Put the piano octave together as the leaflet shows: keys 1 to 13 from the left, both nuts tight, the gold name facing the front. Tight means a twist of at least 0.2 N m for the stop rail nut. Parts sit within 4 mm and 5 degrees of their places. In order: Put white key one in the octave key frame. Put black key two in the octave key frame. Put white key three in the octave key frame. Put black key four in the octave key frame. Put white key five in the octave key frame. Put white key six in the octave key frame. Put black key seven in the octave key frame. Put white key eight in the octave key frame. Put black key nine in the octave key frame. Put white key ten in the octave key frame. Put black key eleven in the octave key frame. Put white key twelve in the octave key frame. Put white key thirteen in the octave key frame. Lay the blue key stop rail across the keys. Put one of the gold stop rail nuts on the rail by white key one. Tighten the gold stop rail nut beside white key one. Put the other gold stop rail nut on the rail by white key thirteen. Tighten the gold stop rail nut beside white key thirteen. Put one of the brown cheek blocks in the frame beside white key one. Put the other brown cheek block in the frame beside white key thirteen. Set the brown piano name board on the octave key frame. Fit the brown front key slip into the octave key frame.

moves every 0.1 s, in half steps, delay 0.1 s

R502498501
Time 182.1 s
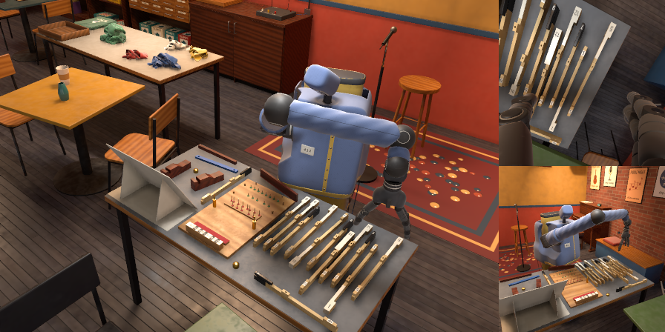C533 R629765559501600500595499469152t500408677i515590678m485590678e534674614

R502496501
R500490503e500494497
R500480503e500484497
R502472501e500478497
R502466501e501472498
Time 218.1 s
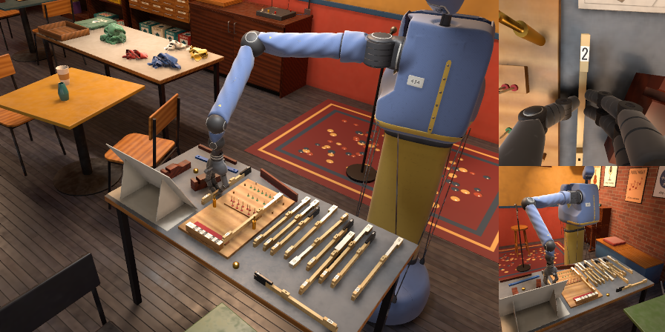C533 R470818685500600500423500564006t500485676i515513678m485514678e513660757

R502462501
R503440503
R503424503
R503434500
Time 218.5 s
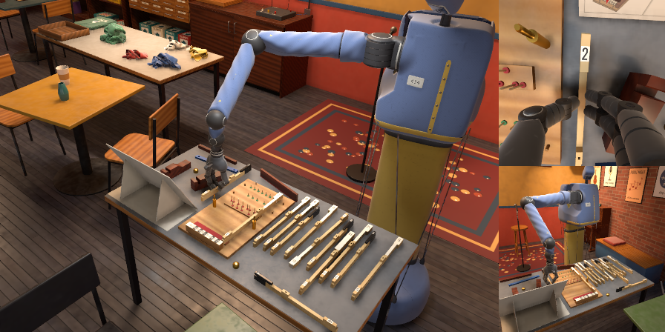C533 R470813685500600499423500564006t500485676i515513678m485514678e514659762

R503456500
R501476498
hold
hold
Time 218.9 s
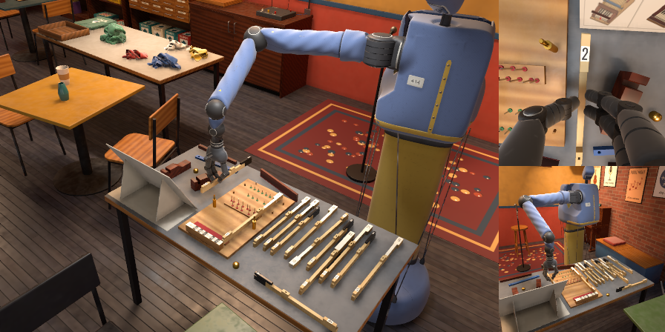C533 R470801685500600499423500564006t500485676i515513678m485514678e516658767

hold
R504482501
R506466500
R509452487
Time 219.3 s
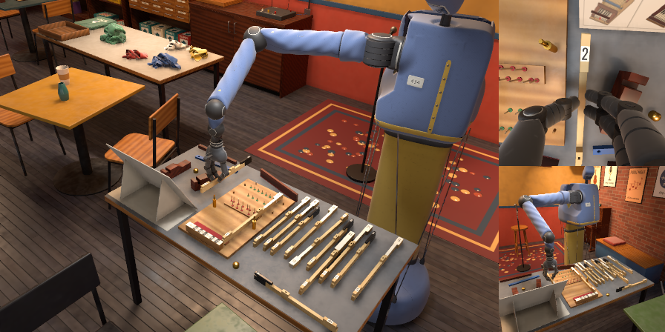C533 R469800685500600499423500564006t500485676i515513678m485514678e516658767

R513446469502500501500
R524462439t500523489m500479491
R535484411502500501500
R541496395502500501500e475490412
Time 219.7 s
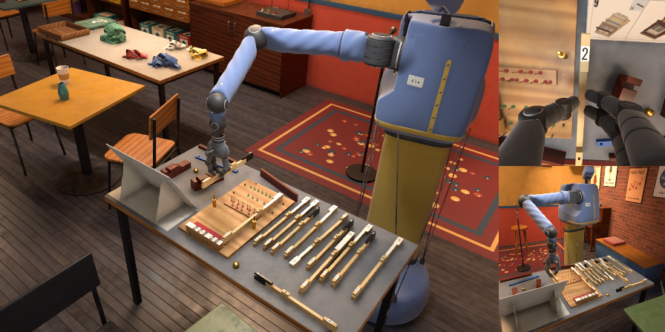C533 R472790678499600499423500564006t500485676i515513678m485514678e515656766

R543498392499500502500e476490408
R545498390497500503500
R545500393
R545498390499500502500
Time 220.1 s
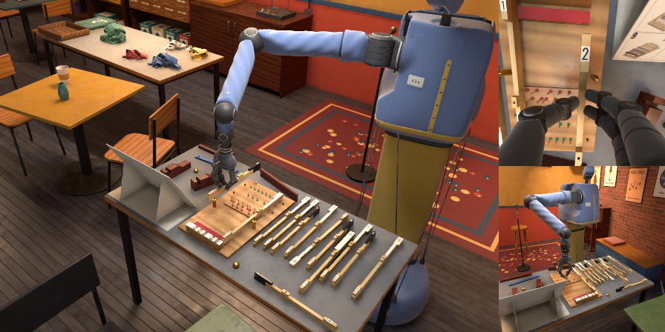C533 R480791656498600499423499564006t500485676i515513678m485514678e510654747

R543498389499502502500
R543498392497502503500e493498398
R542498396
R533502413
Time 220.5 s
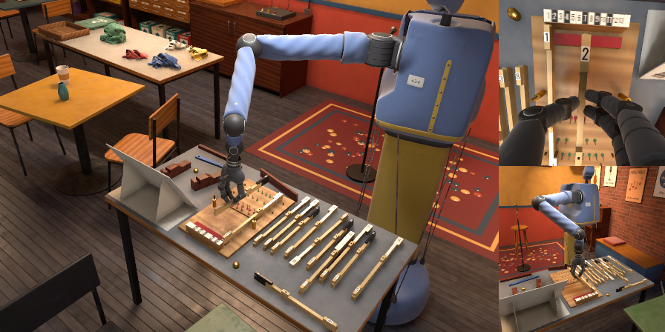C533 R490792629496600498424498565006t500485676i515513678m485514678e508654725

R527510439500500503500
R516518466
R508522488
R502514501
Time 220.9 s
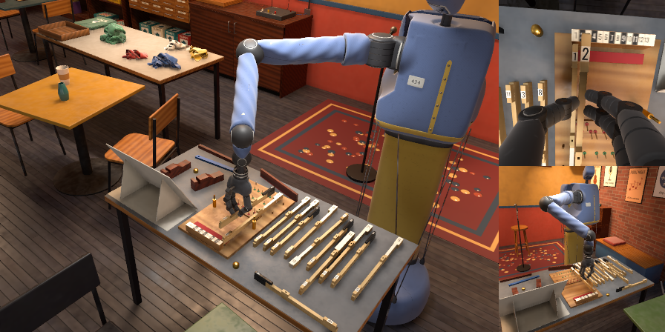C533 R495795614494600499424497565006t500485676i515513678m485513678e508656710

hold
hold
hold
hold
hold
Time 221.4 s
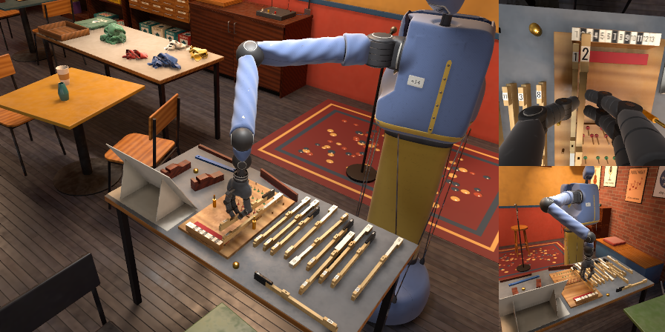C533 R495797613494600498424497565006t500485676i515513678m485513678e508657709

hold
Rm500479490
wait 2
R504502501
R502510501
R502514501
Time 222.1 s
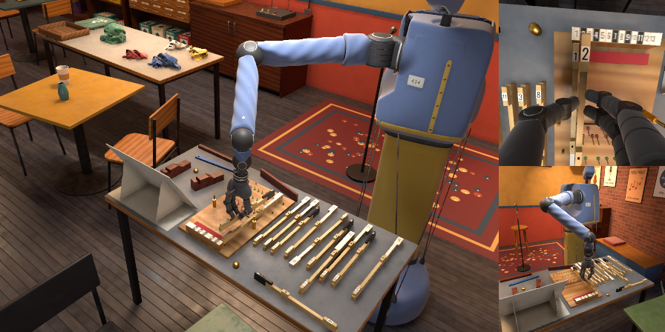C533 R495798614494600498424497565006t500485676i515513678m485513678e508657709

R504512501
R506508500
R506504500
R503504500
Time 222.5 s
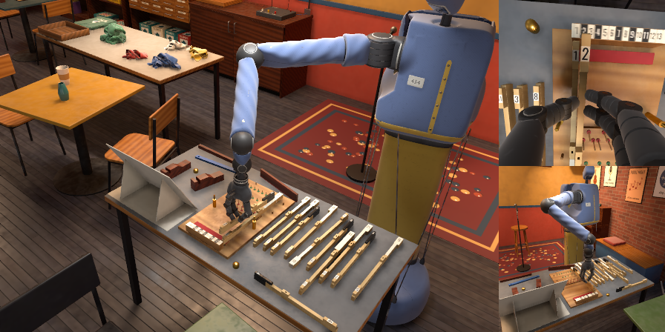C533 R495801613494600498424497565006t500485676i515513678m485513678e509659708

R503510500
R503512500
R502512501
R503510503
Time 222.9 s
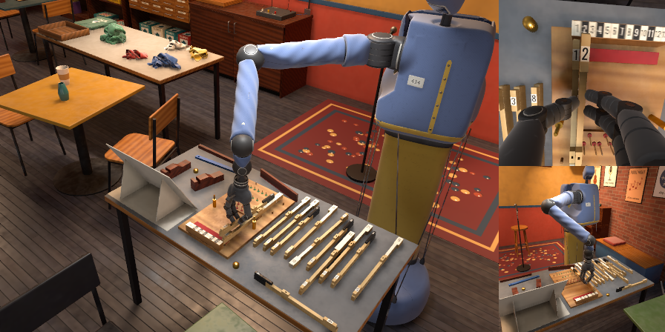C533 R495803613494600498424497564006t500485676i515513678m485513678e509660707

R503506503t500522489i500483492m500478489
hold
hold
hold
Rt500512496i500491497m500489496
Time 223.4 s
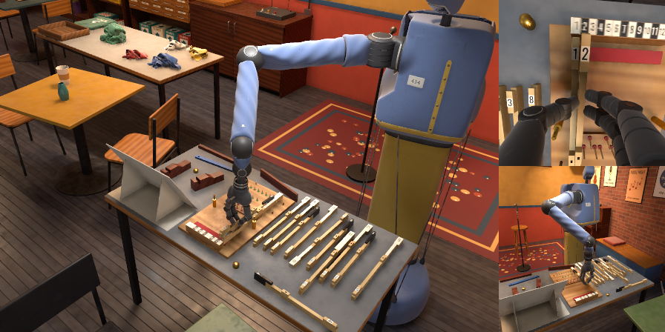C533 R495806613494600498424497564006t500485676i515513678m485513678e509661707

Rt500501500i500499500m500499500
Rt500499500i500501500m500501500
Rt500498499i500503499m500502499
Rt500497499i500504499m500503499
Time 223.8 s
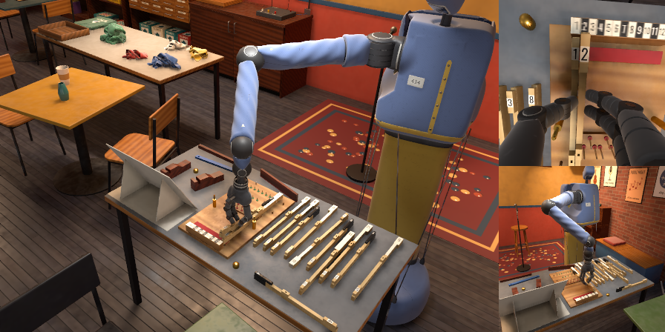C533 R495806613494600498424497565010t500482677i515515678m485515678e509661707

Rt500496500i500505500m500505500
Rt500497500
hold
hold
